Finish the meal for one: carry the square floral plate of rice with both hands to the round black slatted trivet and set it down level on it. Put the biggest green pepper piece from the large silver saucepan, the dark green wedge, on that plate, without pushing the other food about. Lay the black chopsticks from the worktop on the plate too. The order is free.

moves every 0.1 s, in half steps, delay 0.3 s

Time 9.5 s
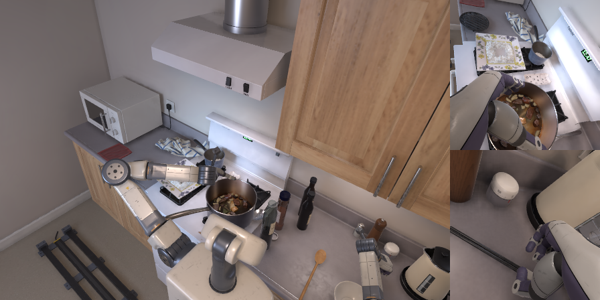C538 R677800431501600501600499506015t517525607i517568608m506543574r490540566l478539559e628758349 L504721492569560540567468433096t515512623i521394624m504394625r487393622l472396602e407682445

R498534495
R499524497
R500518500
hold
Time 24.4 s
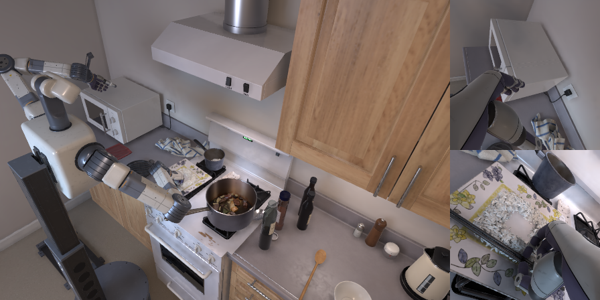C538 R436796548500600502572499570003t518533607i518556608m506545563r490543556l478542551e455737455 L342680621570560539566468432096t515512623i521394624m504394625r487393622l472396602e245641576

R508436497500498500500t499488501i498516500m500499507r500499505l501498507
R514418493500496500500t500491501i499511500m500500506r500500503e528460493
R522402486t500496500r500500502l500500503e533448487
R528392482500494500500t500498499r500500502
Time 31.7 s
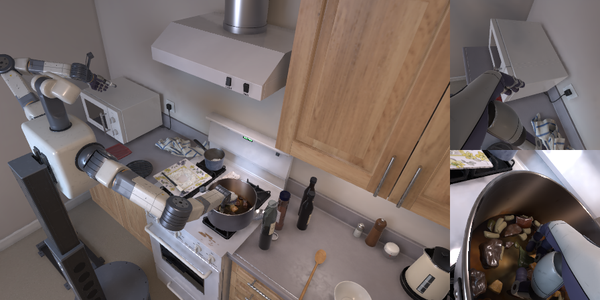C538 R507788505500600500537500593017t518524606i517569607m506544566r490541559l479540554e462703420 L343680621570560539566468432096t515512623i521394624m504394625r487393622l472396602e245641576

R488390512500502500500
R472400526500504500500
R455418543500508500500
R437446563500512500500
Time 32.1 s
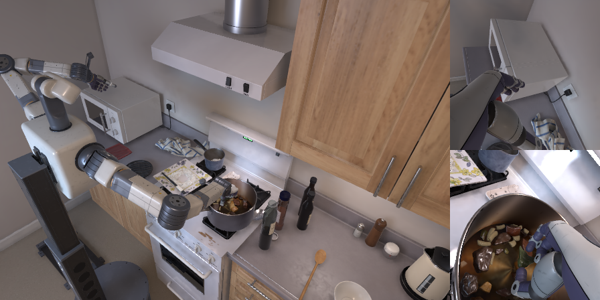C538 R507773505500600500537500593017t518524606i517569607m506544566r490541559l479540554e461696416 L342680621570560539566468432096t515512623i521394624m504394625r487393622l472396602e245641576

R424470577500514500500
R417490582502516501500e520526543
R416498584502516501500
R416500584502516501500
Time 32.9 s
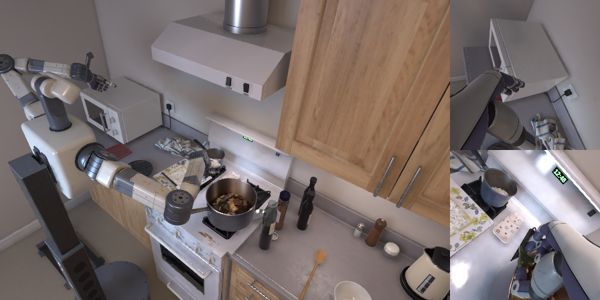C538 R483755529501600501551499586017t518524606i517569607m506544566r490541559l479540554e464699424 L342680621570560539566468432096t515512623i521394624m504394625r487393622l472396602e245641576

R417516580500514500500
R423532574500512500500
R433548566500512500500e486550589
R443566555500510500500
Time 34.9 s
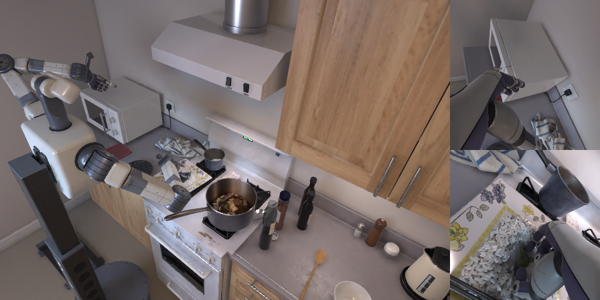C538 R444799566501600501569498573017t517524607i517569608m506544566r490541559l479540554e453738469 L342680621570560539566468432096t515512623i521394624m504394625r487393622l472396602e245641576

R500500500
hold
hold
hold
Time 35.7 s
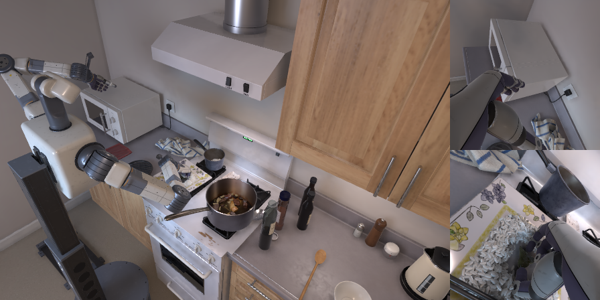C538 R444799566501600501569498573017t517524607i517569608m506544566r490541559l479540554e453738469 L342680621570560539566468432096t515512623i521394624m504394625r487393622l472396602e245641576

hold
hold
hold
hold
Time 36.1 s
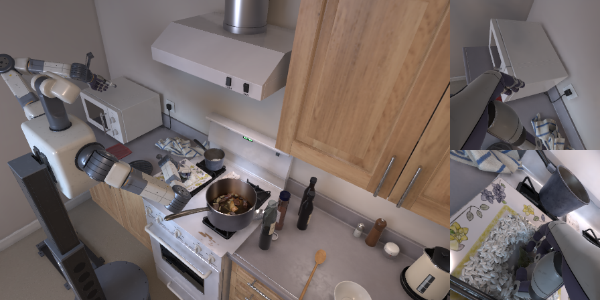C538 R444799566501600501569498573017t517524607i517569608m506544566r490541559l479540554e453738469 L342680621570560539566468432096t515512623i521394624m504394625r487393622l472396602e245641576

hold
hold
hold
hold
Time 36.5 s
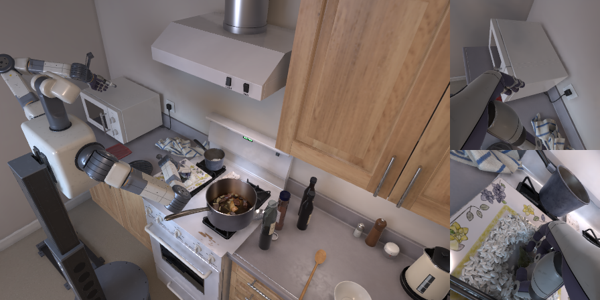C538 R444799566501600501569498573017t517524607i517569608m506544566r490541559l479540554e453738469 L342680621570560539566468432096t515512623i521394624m504394625r487393622l472396602e245641576

hold
hold
hold
hold
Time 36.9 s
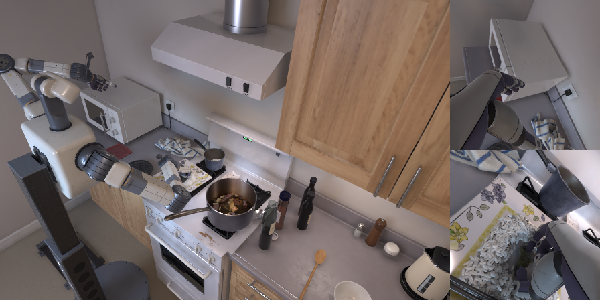C538 R444799566501600501569498573017t517524607i517569608m506544566r490541559l479540554e453738469 L342680621570560539566468432096t515512623i521394624m504394625r487393622l472396602e245641576

hold
hold
hold
hold
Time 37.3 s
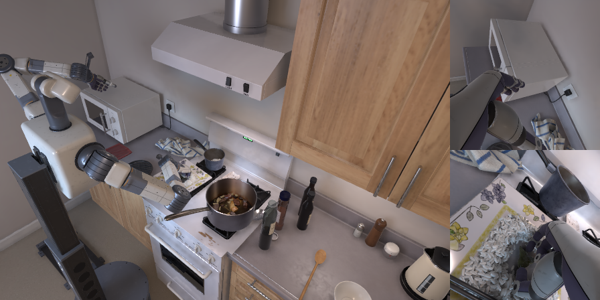C538 R444799566501600501569498573017t517524607i517569608m506544566r490541559l479540554e453738469 L342680621570560539566468432096t515512623i521394624m504394625r487393622l472396602e245641576

hold
hold
hold
hold
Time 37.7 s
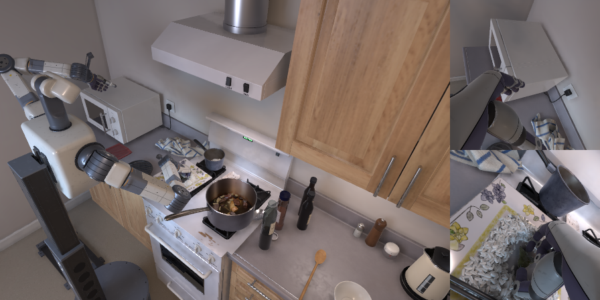C538 R444799566501600501569498573017t517524607i517569608m506544566r490541559l479540554e453738469 L342680621570560539566468432096t515512623i521394624m504394625r487393622l472396602e245641576

hold
hold
hold
hold
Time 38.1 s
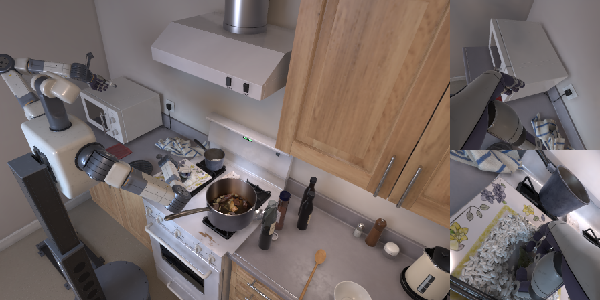C538 R444799566501600501569498573017t517524607i517569608m506544566r490541559l479540554e453738469 L342680621570560539566468432096t515512623i521394624m504394625r487393622l472396602e245641576

hold
hold
hold
hold
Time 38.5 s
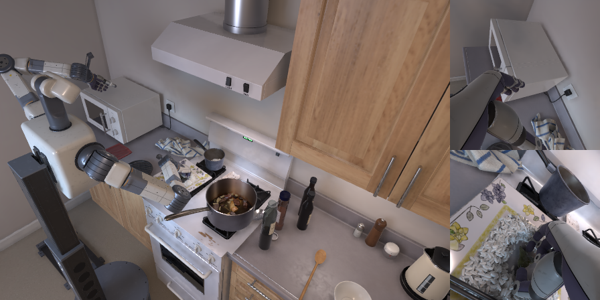C538 R444799566501600501569498573017t517524607i517569608m506544566r490541559l479540554e453738469 L342680621570560539566468432096t515512623i521394624m504394625r487393622l472396602e245641576

hold
hold
hold
hold
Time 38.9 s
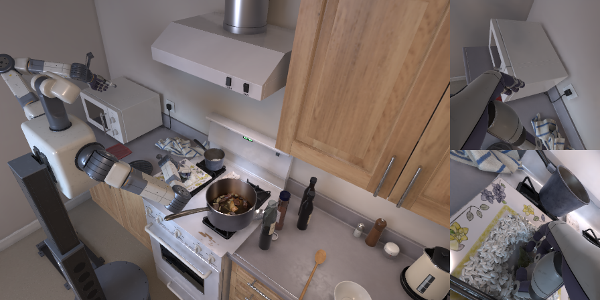C538 R444799566501600501569498573017t517524607i517569608m506544566r490541559l479540554e453738469 L342680621570560539566468432096t515512623i521394624m504394625r487393622l472396602e245641576

hold
hold
hold
hold
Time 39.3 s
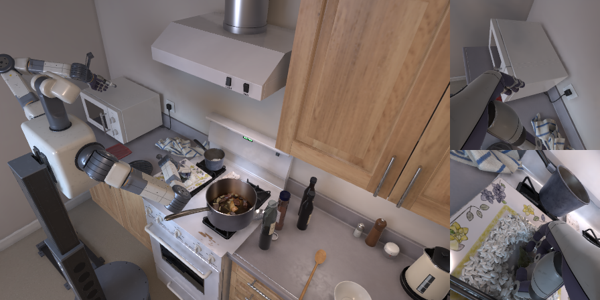C538 R444799566501600501569498573017t517524607i517569608m506544566r490541559l479540554e453738469 L342680621570560539566468432096t515512623i521394624m504394625r487393622l472396602e245641576

hold
hold
R500498500
R500492500t500501499i500499499m500500503r500500502l500500502
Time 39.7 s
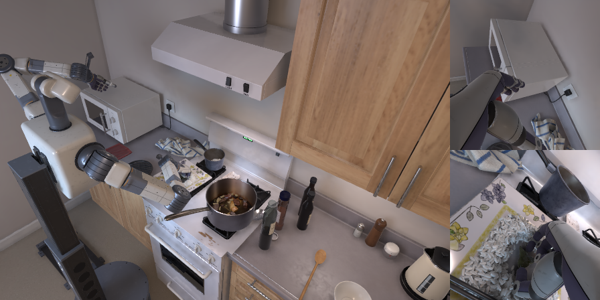C538 R444799566501600501569498573017t517524607i517569608m506544566r490541559l479540554e453738469 L342680621570560539566468432096t515512623i521394624m504394625r487393622l472396602e245641576

R500478500t500498500i500503500m500500506r500500504l501498503
R500462500t499496500i499505500m500500507r500499503l500499505
R500440500m500500505r500500502
R500426500r500500502l500500503e521472503
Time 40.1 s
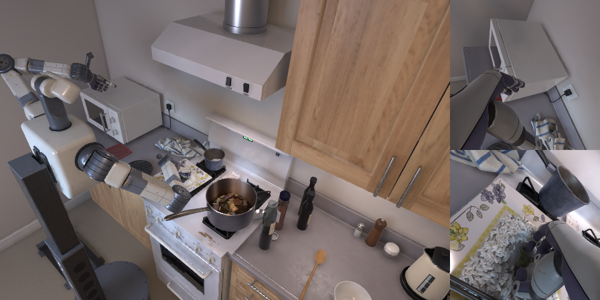C538 R444798566501600501569498573017t517524607i517569607m506544567r490541560l479540554e453738469 L342680621570560539566468432096t515512623i521394624m504394625r487393622l472396602e245641576

R500432500i500501500e520472505
R500448500r500500502
R500472500
hold
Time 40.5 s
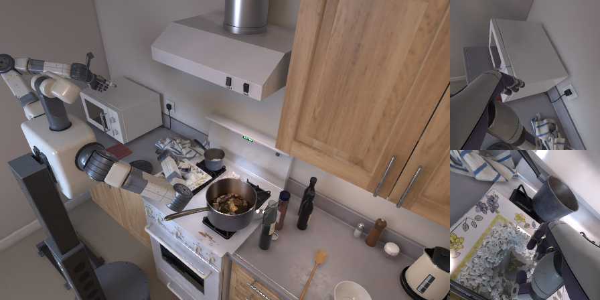C538 R444788566501600501569498572023t516520607i516573607m506544574r490541564l479539559e456734469 L342680621570560539566468432096t515512623i521394624m504394625r487393622l472396602e245641576

hold
hold
Rt500499501i500501502m500500501
Rt501495508i500508510m499501511
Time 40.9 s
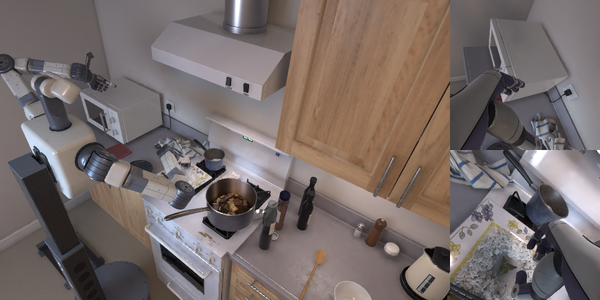C538 R444781566501600501569498572024t516520607i516574608m506544574r490541565l479539560e458732469 L342680621570560539566468432096t515512623i521394624m504394625r487393622l472396602e245641576

Rt502485516i501519517m498509532
Rt499475515i505526513m499538546
Rt498476508i507521505m501559537
Rt499485501i506510500m502544518
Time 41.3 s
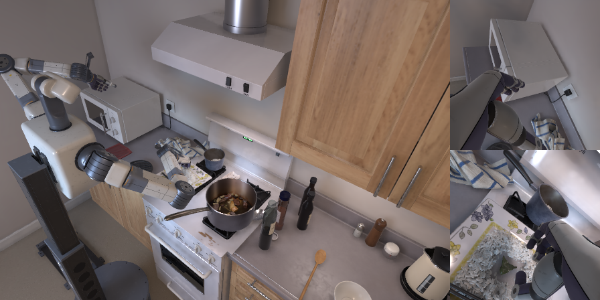C538 R444781566501600501569498573027t516518609i516577612m506543577r490541565l479539560e458732469 L342680621570560539566468432096t515512623i521394624m504394625r487393622l472396602e245641576

Rt499494499i503503499m502525501
Rt499497499i501501500m500511499
Rm500507499
hold
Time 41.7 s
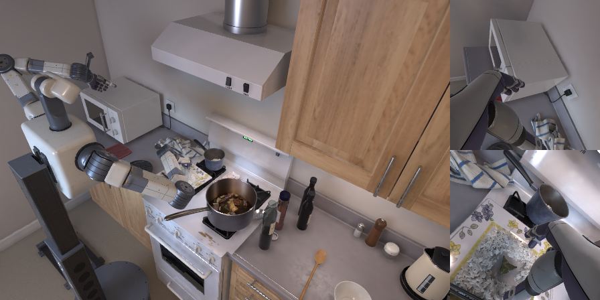C538 R444781566501600501569498573094t516491624i523605624m506596627r490541565l479539560e458732469 L342680621570560539566468432096t515512623i521394624m504394625r487393622l472396602e245641576

Rt500499500
Li501500500r500513502l500503502
Li502500500m501500500r501546492l502524507
Li502500500m502500500r502561468l506556494
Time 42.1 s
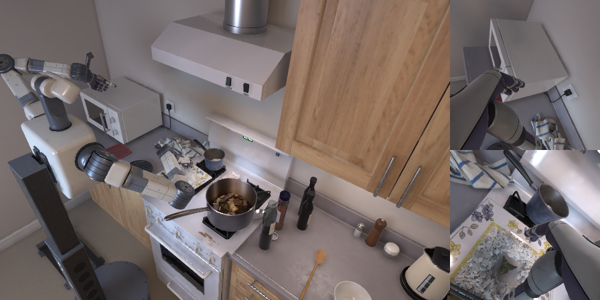C538 R444781566501600501569498573096t515488623i524606624m506606625r490541565l479539560e458732469 L342680621570560539566468432096t515512623i521394624m504394625r487393622l472396602e245641576

Lr502548450l507560465
Lr502520459l504536454
Ll501508468
Ll500499486
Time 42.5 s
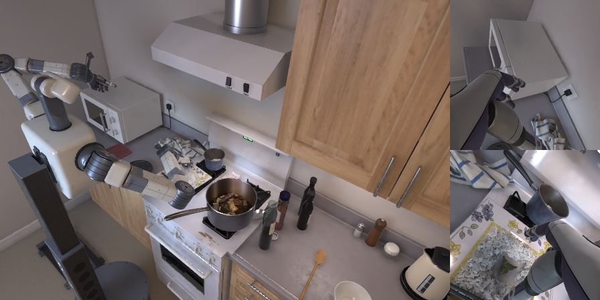C538 R444781566501600501569498573096t515488623i524606624m506606625r490541565l479539560e458732469 L342680621570560539566468432096t515512623i523395624m505394625r488441612l474426609e245641576

Rt500503501i500496501m500497500 Lt500498501i500503501m500502500r500499494
R501500498499504502500t500513501i500486501m500488500 L494510504497502501500t500488501i500515501m500512500
R504498497500508504500i500486501m500488500 L483522507493504501500t500489501
R508496493500514509500t500512500i500489500m500488500 L466544515486506502500t500487500i501511500m500512500
